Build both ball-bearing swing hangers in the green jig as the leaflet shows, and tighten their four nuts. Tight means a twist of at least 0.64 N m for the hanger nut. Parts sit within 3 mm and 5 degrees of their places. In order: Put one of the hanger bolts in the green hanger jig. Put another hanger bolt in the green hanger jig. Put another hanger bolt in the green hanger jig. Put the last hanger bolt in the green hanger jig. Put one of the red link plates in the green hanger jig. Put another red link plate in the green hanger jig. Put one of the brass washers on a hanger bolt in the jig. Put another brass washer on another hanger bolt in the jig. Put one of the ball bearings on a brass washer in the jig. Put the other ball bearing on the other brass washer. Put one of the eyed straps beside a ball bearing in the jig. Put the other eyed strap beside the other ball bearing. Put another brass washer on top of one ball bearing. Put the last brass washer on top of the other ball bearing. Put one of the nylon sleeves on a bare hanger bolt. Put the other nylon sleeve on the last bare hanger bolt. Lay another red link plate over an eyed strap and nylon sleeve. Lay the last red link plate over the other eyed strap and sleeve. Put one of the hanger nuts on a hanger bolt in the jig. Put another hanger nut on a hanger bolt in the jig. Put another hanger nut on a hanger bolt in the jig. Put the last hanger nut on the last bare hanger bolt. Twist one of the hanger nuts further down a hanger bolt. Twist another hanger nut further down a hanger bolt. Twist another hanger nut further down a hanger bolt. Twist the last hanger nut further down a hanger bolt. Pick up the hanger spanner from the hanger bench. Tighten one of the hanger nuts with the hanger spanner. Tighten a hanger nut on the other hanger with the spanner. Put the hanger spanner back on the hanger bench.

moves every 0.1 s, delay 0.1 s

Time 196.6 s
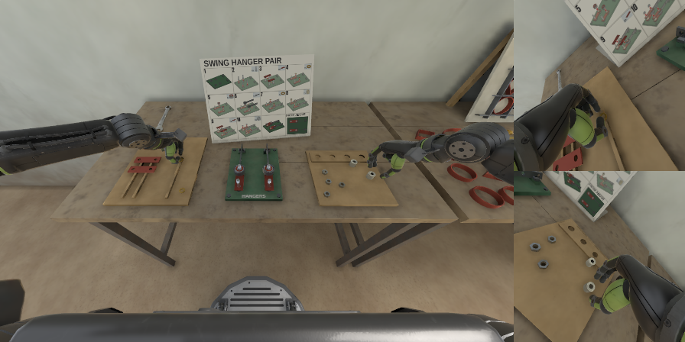C550 R598604340501600499475501597032t515524624i524570625m507571625r490540566l479539560e634549247 L432611359500600499499499400001t518465607i519443608m507456574r490460566l479461560e380542280 E500550

Li500505500
Li500505500
Lt500497499i500502499m500500499
Lt500496500i500502500m499500500
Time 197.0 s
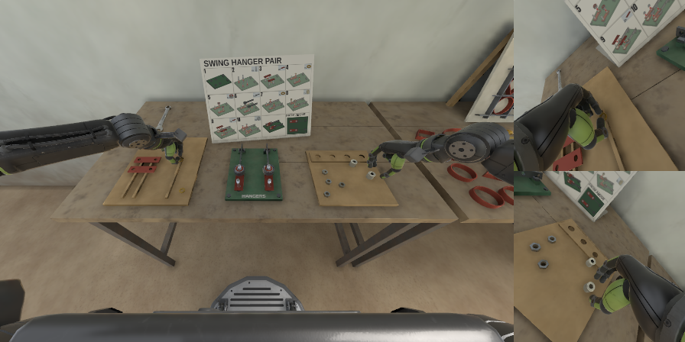C550 R598604340501600499475501597032t515524624i524570625m507571625r490540566l479539560e634549247 L432611359500600499499499400001t518468606i519448608m507456574r490460566l479461560e380542280 E500550

L500499499500502500500t500505500i498485500
L500499499500507500500t500510501i498483500m500500501
L499498499500514500500t499509500
L499498498500520500500
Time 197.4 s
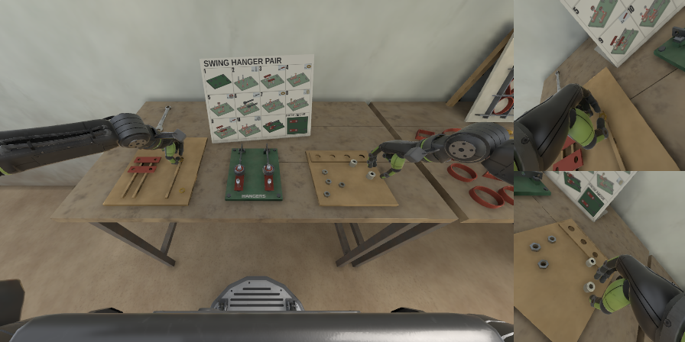C550 R598604340501600499475501597032t515524624i524570625m507571625r490540566l479539560e634549247 L432611359500600499492499400012t517473607i517435608m506456574r490460566l479461560e379543279 E500550

L499498499500524500500
L499498499500528499500
L499497499501530499500
L499497500501530500500
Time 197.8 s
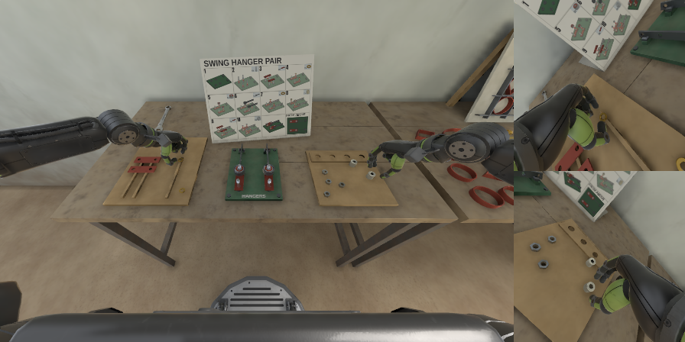C550 R598604340501600499475501597032t515524624i524570625m507571625r490540566l479539560e634549247 L432610359500600499455499411016t517475606i517431608m506456574r490460566l479461559e378544277 E500550

L499498499500530500500
L500498499500530500500
L500498499501529500500
L500497499501526500500e508506513
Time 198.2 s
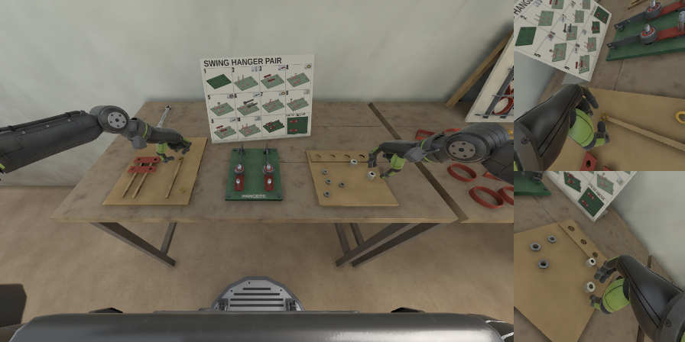C550 R598604340501600499475501597032t515524624i524570625m507571625r490540566l479539560e634549247 L432609359500600499418499443016t517475606i517431608m506456575r490460566l479461559e380548280 E500550

L499498499500522500500
L500498499500517500500
L500499499500510500500
L499499500500504500500
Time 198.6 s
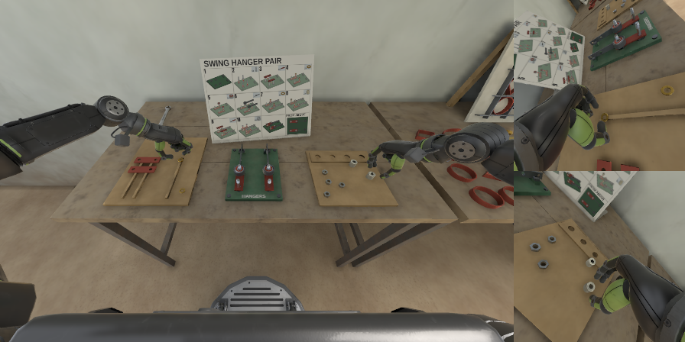C550 R598605339501600499475501597032t515524624i524570625m507571625r490540566l479539560e634549247 L432609359500600500407500464016t517475606i517431608m506456575r490460566l479461559e383550284 E500550

L499499499500501500500
hold
hold
L499507499
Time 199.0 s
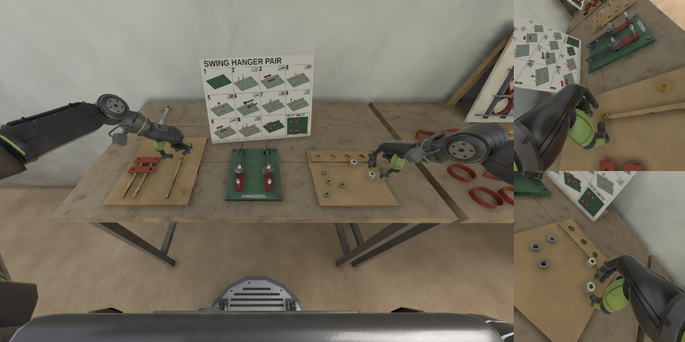C550 R598605339501600499475501597032t515524624i524570625m507571625r490540566l479539560e634549247 L432609359500600500406500466016t517475606i517431608m506456575r490460566l479461559e383550284 E500550

L499515499
L499514500
L500509500
L500504499
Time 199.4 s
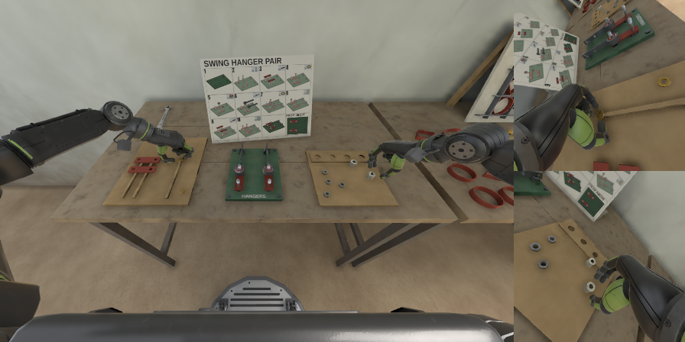C550 R598605339501600499475501597032t515524624i524570625m507571625r490540566l479539560e634549247 L432615359500600499406500466016t517475606i517431608m506456575r490460566l479461559e383552285 E500550

hold
hold
Lt501495500i501505500
hold
Li501505500
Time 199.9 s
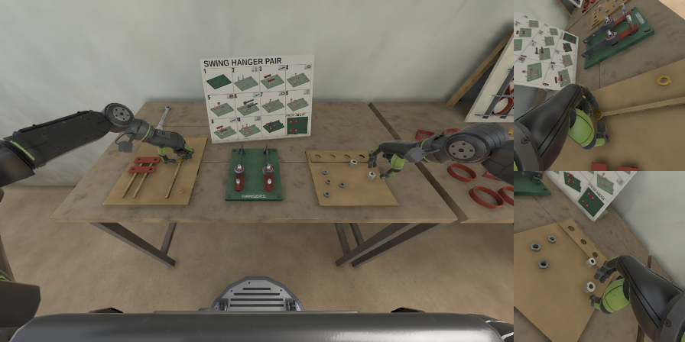C550 R598605339501600499475501597032t515524624i524570625m507571625r490540566l479539560e634549247 L432615359500600500406500466013t517473607i518433608m506456575r490460566l479461559e383553285 E500550

Li500505500
Lt500499500i500505500
Lt500499500i500505500
Lt500497500i501505500
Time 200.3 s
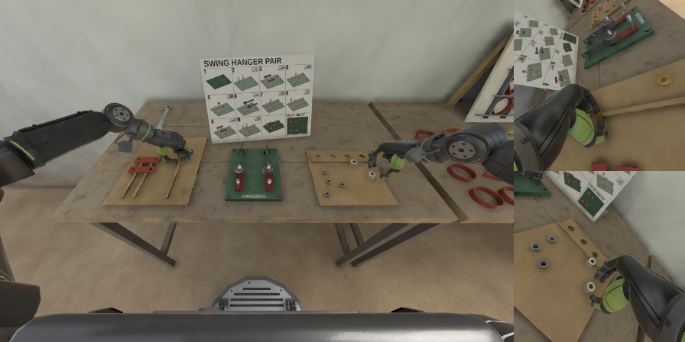C550 R598605339501600499475501597032t515524624i524570625m507571625r490540566l479539560e634549247 L432615359500600500406500466007t518470607i518439608m507456574r490460566l479461559e383553285 E500550

Lt500496500i501505500
Lt500499499i500501499
Lt500497498i500504497m500500497r500499498l500500498
Lr500500497
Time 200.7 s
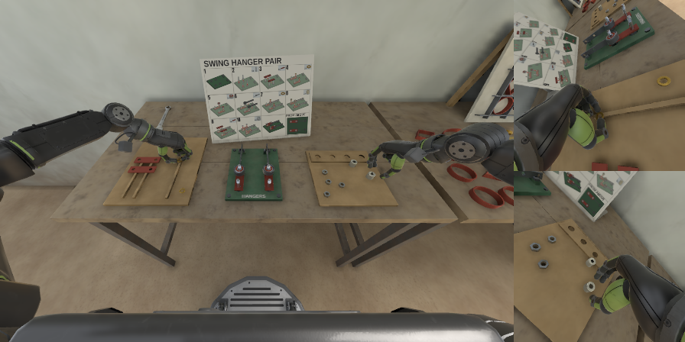C550 R598605339501600499475501597032t515524624i524570625m507571625r490540566l479539560e634549247 L432615359500600500406500466005t517469607i518441609m507456574r490460566l479461559e383552285 E500550

L500496499t500496498i501505498m500500497l501500497
L500492499m500500497r500500497e499494500
L500489499m500500497r500500497l501499498e500493500
L500489499m500500497l500500498e500495500
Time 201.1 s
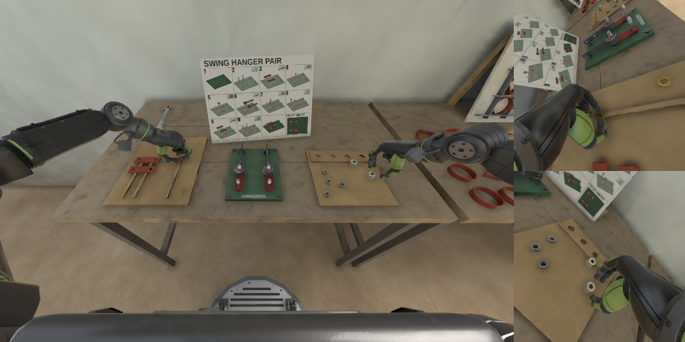C550 R598605339501600499475501597032t515524624i524570625m507571625r490540566l479539560e634549247 L432613359500600500406500466004t518468607i518441609m507456570r491460562l479461556e383551284 E500550

L500492499m500500497r500500497l500500498
hold
Lm500500497r499499498l500499498
hold
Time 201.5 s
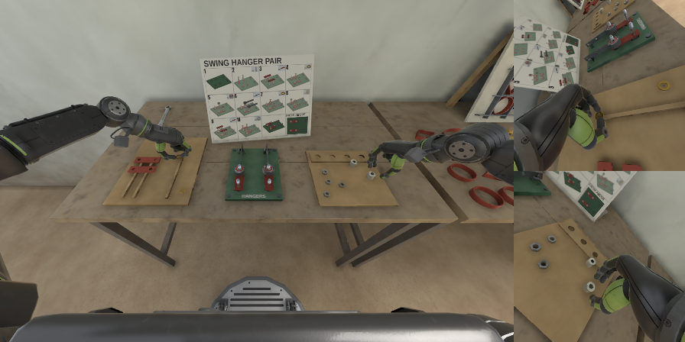C550 R598605339501600499475501597032t515524624i524570625m507571625r490540566l479539560e634549247 L432611359500600500406500466004t518468607i518441609m507456566r490460559l479460553e383550284 E500550

L501498499500501500500
L510492497500502500500m500499499r500499499l500499499
L522485495500503499500
L534485493500505499500
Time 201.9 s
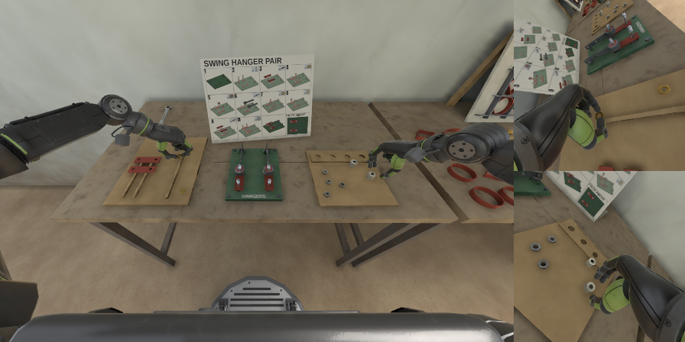C550 R598604339501600499475501597032t515524624i524570625m507571625r490540566l479539560e634549247 L437608358500600499405500469005t518468607i518441609m507455565r490459558l478459553e384549285 E500550

L543487491499507498500e511494513
L546489490499508498500e514493516
L546490490499508498500e515495516
L547491490499507498500e517496517
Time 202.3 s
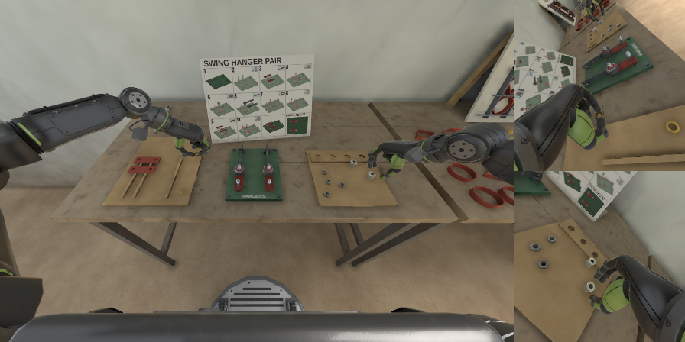C550 R598605339501600499475501597032t515524624i524570625m507571625r490540566l479539560e634549247 L459603354503600498402502481005t518468607i518440609m507455565r490459558l478459552e389546291 E500550

L547492490499507498500e520497519
L546494490499507498500e521497518
L546495490499507497500
L547495490499508497500
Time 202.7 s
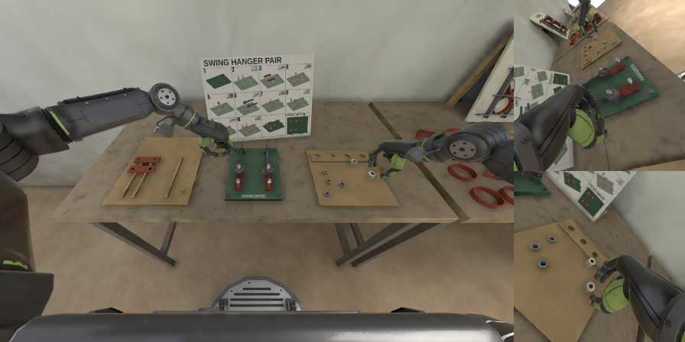C550 R598604339501600499475501597032t515524624i524570625m507571625r490540566l479539560e634549246 L480600349505600495400505492005t518468607i518440609m507455565r490459558l478459552e398544299 E500550

L547495491499508497500
L546498491499507498500e529501518
L547499490500507498500e531498517
L545499491500507497500e531500515
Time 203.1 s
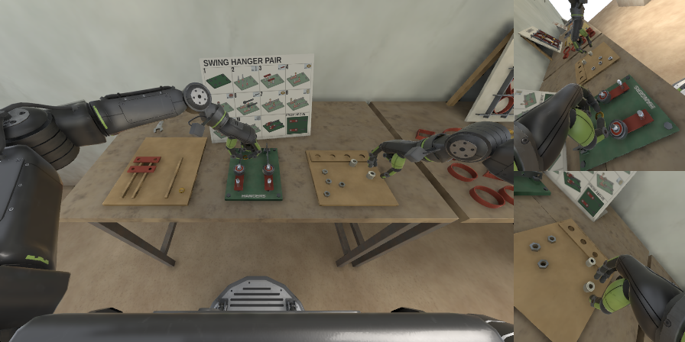C550 R598605339501600499475501597032t515524624i524570625m507571625r490540566l479539560e634549246 L501600345508599493400508503005t518468607i518440609m507455565r490459558l478459552e411545307 E500550

L540501491500507497500
L527506494500504498500
L513511496500502499500
L504508498
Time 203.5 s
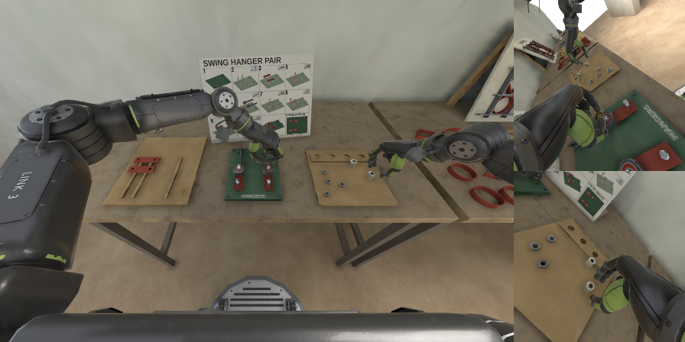C550 R598604339501600499475501597032t515524624i524570625m507571625r490540566l479539560e633549246 L511602343509599492401510509005t518468607i518440609m507455565r490459558l478459552e420548311 E500550

L500502499
hold
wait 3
L498499499
hold
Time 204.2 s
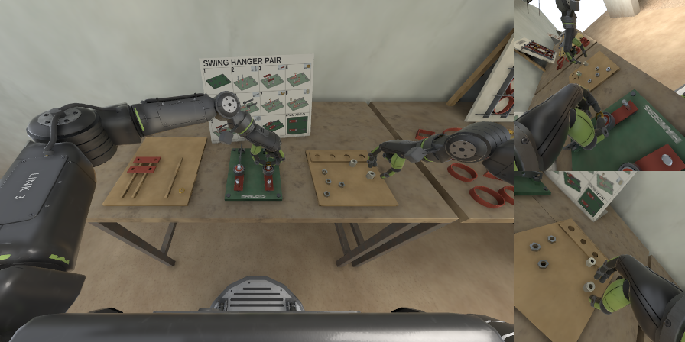C550 R598604339501600499475501597032t515524624i524570625m507571625r490540566l479539560e634549246 L511603343509599492401510509005t518468607i518440609m507455565r490459558l478459552e420548311 E500550

hold
hold
L499500500
L499501500
L500502499
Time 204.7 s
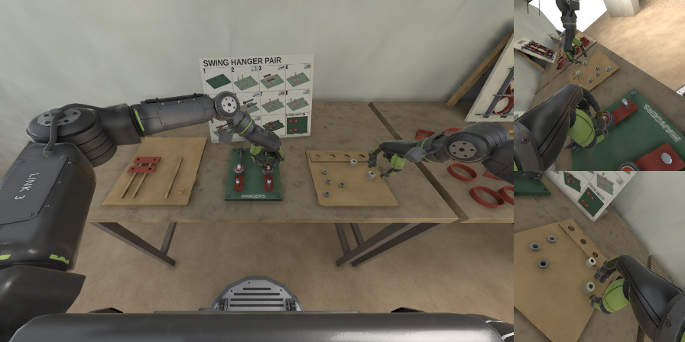C550 R598604339501600499475501597032t515524624i524570625m507571625r490540566l479539560e634549246 L511604343509599492401510509005t518468607i518440609m507455565r490459558l478459552e420549311 E500550

L500502499
L500502500
L500502500
hold
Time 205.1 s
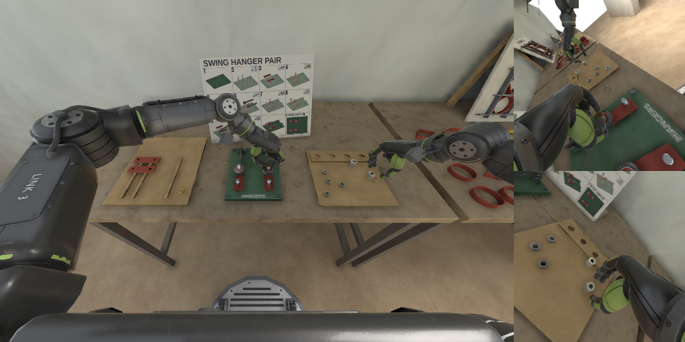C550 R598604339501600499475501597032t515524624i524570625m507571625r490540566l479539560e634549246 L512605344509599492401510509005t518468607i518440609m507455565r490459558l478459552e421550311 E500550

L499501499
hold
hold
Lt500497499i501506497r500499499
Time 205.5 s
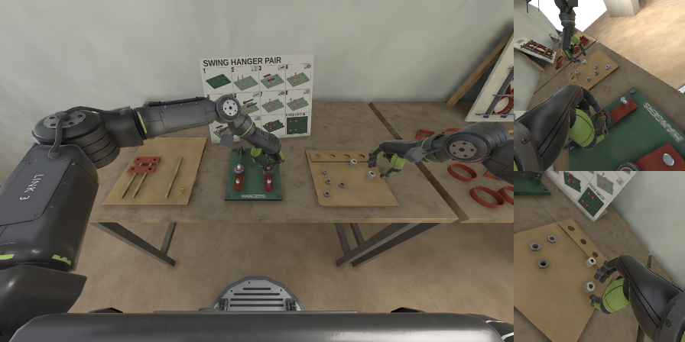C550 R598604339501600499475501597032t515524624i524570625m507571625r490540566l479539560e634549246 L512606344509599492401510509005t518468607i518440609m507455565r490459558l478459552e421550311 E500550

hold
L499500499
L499504499
L499509499
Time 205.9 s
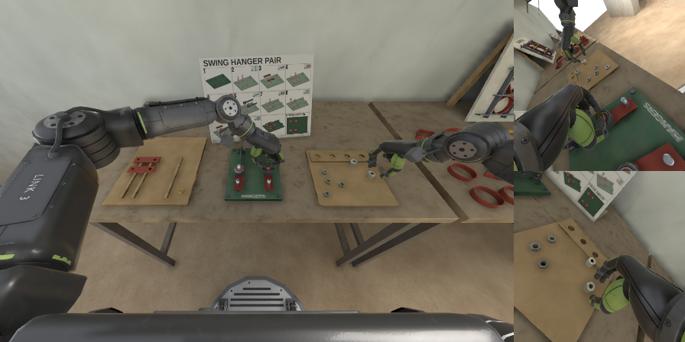C550 R598604339501600499475501597032t515524624i524570625m507571625r490540566l479539560e634549246 L512607344509599492401510509005t518468607i518441609m507455565r490458557l478459552e420551311 E500550

L499507499
hold
hold
Lt500498499i501504498
Lt500499499i500502499
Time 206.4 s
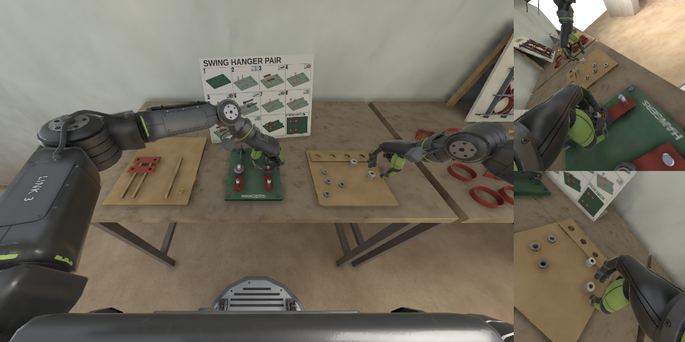C550 R598604339501600499475501597032t515524624i524570625m507571625r490540566l479539560e634549246 L512609344509599492401510509005t518468607i518441609m507455565r490458557l478459552e421552311 E500550

Lt500501500i500499500
Lt500504500i500497500
Lt500506500i500495500
Lt499508501i499492499m500501504r500501504l500501502
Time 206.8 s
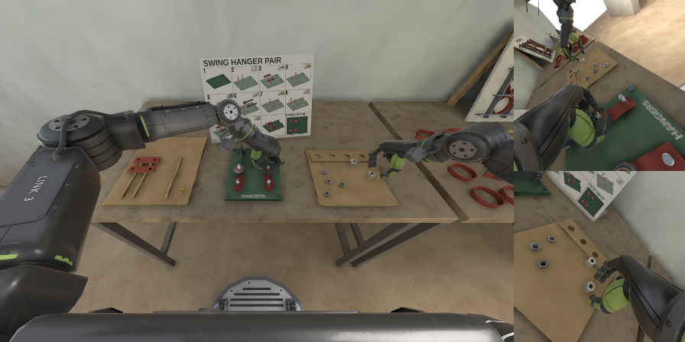C550 R598604339501600499475501597032t515524624i524570625m507571625r490540566l479539560e634549246 L512609344509599492401510509009t518471607i518438609m507455565r490458557l478459552e421552311 E500550

Lt499507501i499494499m500500506l501503503
Lt499505500m500500506l501502504
L499497499i500499500m500500505r500502504l501502503
L499486499t500501499i500501500m500501504l500500502
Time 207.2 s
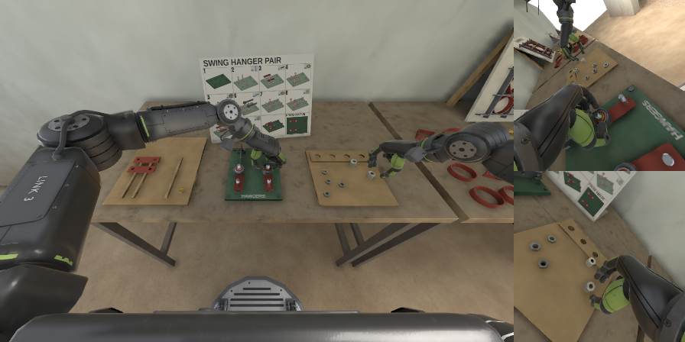C550 R598604339501600499475501597032t515524624i524570625m507571625r490540566l479539560e634549247 L512608344509599492401510509018t517477607i517432608m507456571r490459561l479461556e421552311 E500550

L496475498500499500500t500499499i500498500r500501503l500500502e497485499
L483478494500494501500t500498500r500500502e481479492
L468487491500488501500t500498500i500498500l500500502
L458494489500484502500r500500502
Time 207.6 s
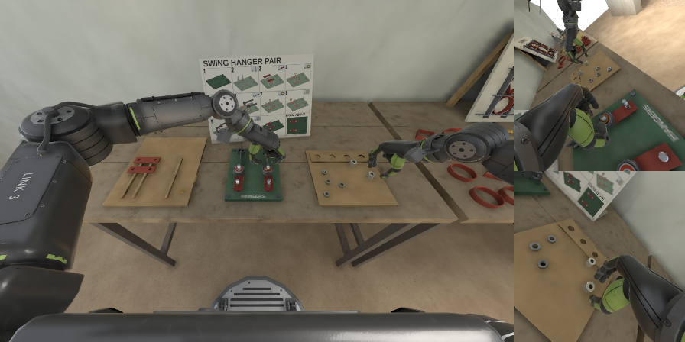C550 R598605339501600499475501597032t515524624i524570625m507571625r490540566l479539560e633549246 L504601342509599493400509500017t517476606i517431608m507457574r490460565l479461558e412545308 E500550

L453497488500482502500r500499501
L452499487499482502500e458485470
L453500487499482502500e462485468
L454502488500482503500e467488468
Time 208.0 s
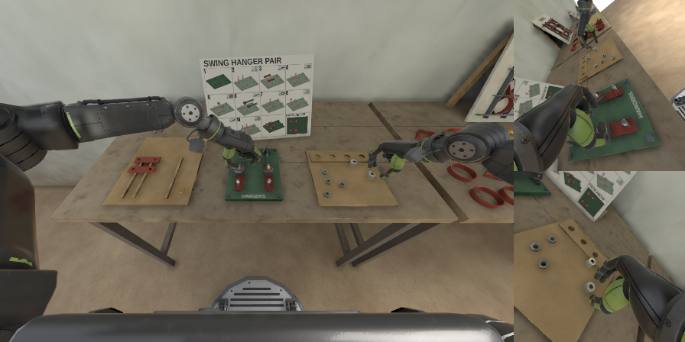C550 R598604339501600499475501597032t515524624i524570625m507571625r490540566l479539560e634549247 L484600337507600495404506473017t517476606i517431608m507457574r490460566l479461559e394538295 E500550

L454503488500482503500e469491466
L453504488500482503500
L452505488500482503500
L453507488501482503500
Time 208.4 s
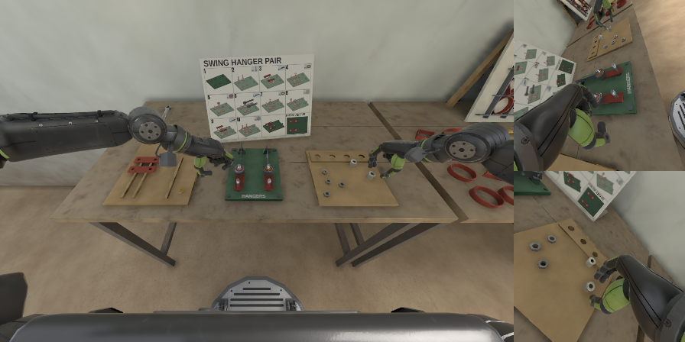C550 R598604340501600499475501597032t515524624i524570625m507571625r490540566l479539560e634549247 L464602333504600497415502447017t517476606i517431608m507457574r490460566l479461559e380537279 E500550

L453508488501482503500
L455508489501483503500
L458509490501485503500
L471513493500489502500
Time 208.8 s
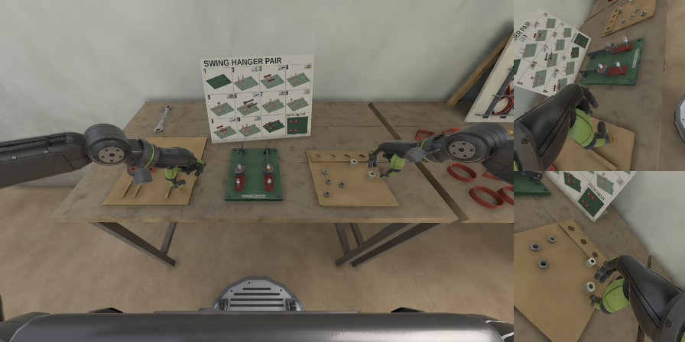C550 R598604340501600499475501597032t515524624i524570625m507571625r490540566l479539560e634549247 L446606329501600500429501429017t517476606i517431608m507457574r490460566l479461559e371543261 E500550

L485515496500494501500
L495509499500498501500
L499502500
hold
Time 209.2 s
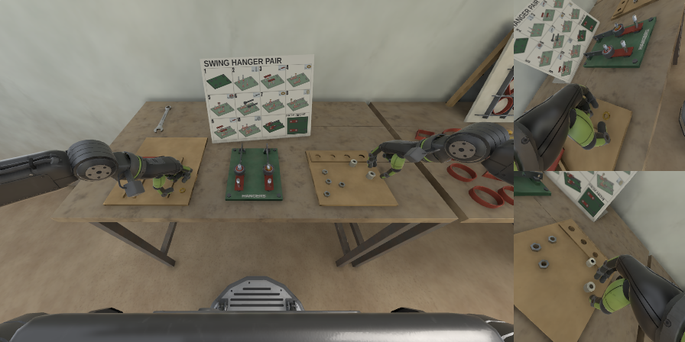C550 R598604340501600499475501597032t515524624i524570625m507571625r490540566l479539560e634549247 L440610327500600500435500424017t517476606i517431608m507457574r490460566l479461559e370545258 E500550

hold
hold
hold
L500500500
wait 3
L502507499502500502500
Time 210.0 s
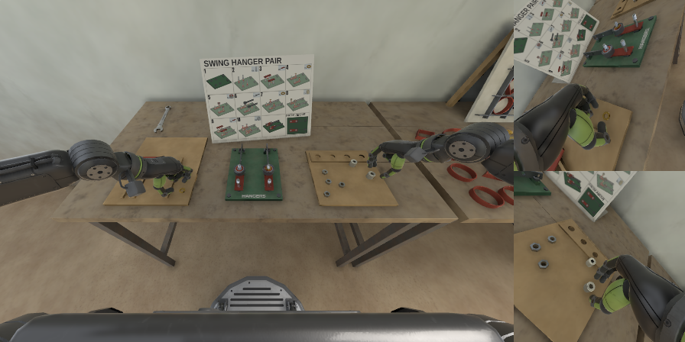C550 R598604340501600499475501597032t515524624i524570625m507571625r490540566l479539560e634549247 L440611328500600500435500424017t517476606i517431608m507457574r490460566l479461559e370545259 E500550

L504515498503500504500
L504516498502500503500
L502512499
hold
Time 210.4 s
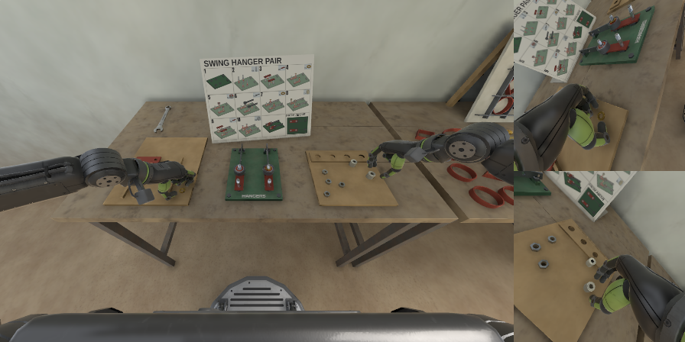C550 R598604340501600499475501597032t515524624i524570625m507571625r490540566l479539560e634549247 L441617327496600503435499424017t517476606i517431607m507457574r490460566l479461559e371546261 E500550

L499502499
hold
hold
L498501499
L498500499t501495500i500504501
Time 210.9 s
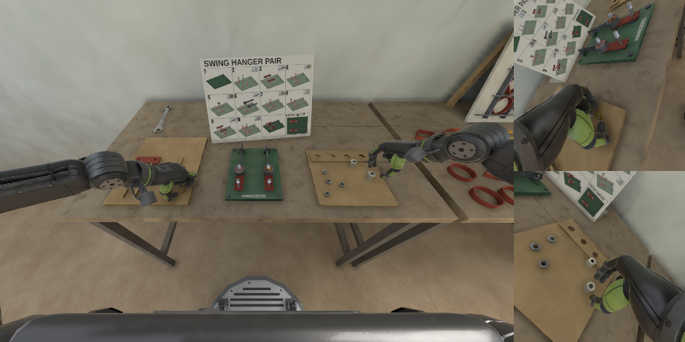C550 R598604340501600499475501597032t515524624i524570625m507571625r490540566l479539560e634549247 L441617327496600503435500424017t517476606i517431607m507457574r490460566l479461559e371546261 E500550

hold
Li500504501
Lt500498500i500504500
Lt500499500i501504500
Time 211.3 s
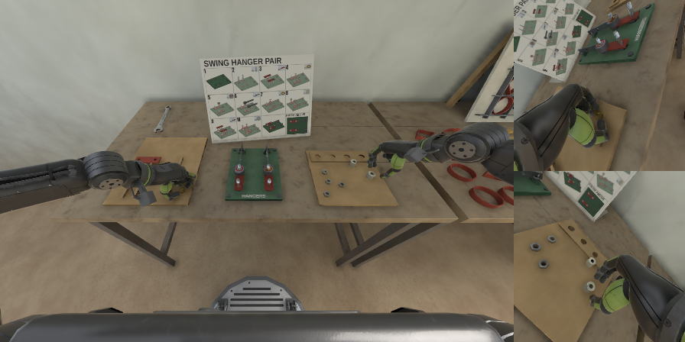C550 R598604340501600499475501597032t515524624i524570625m507571625r490540566l479539560e634549247 L441617327496600503435500424010t518471606i518435607m507457574r490460566l479461559e371546261 E500550

Lt500499500i501504500
Lt500497500i501504501
Lt500497500i500504501
Lt500496500i500504501
